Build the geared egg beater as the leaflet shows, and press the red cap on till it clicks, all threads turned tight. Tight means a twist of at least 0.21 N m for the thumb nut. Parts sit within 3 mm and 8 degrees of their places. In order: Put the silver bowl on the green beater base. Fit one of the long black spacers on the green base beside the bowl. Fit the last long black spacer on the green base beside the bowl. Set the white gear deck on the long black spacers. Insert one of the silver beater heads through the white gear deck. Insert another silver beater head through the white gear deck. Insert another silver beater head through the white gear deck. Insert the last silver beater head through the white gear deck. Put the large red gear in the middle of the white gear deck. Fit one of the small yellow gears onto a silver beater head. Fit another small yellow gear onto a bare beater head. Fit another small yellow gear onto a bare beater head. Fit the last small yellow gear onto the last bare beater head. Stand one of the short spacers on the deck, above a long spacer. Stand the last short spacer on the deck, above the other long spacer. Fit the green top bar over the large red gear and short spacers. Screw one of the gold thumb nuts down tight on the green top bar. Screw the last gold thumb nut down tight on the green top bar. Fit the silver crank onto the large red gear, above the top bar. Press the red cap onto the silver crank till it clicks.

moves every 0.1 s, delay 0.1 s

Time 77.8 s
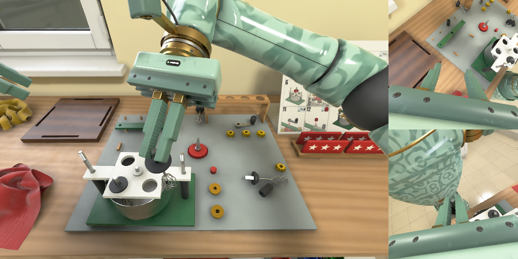C542 R483545291473553420405501532010e557535304 L409549341554579530548501412050e366539262 E500542

R480517519491497503500
R490512510495499502500
R497505503
hold
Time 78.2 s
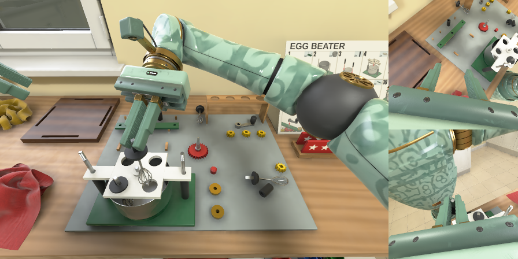C542 R476550298474542413404500529010e548537304 L409549341554579530548501412050e367539262 E500542

R500500500
hold
hold
R503504500501499500500
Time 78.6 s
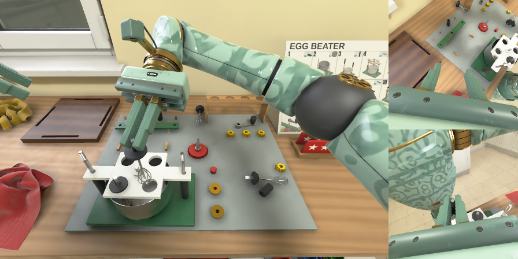C542 R476550298474542413404500529010e548537304 L409549341554579530548501412050e367539262 E500542

R505509501
R503509501501499501500
R501509500
R500517500
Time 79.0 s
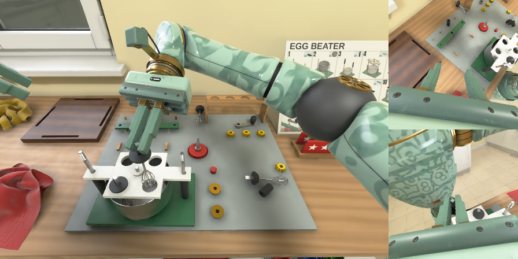C542 R477553299475543413404499528010e548539304 L409549341554579530548501412050e366539262 E500542

R500527500
R501533500
R501535499
R500530499
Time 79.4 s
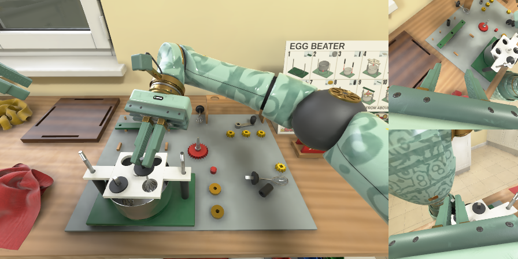C542 R477565299475543413404499528010e549546304 L409549341554579530548501412050e366539262 E500542

R500524499
R500516500
R500509500
hold
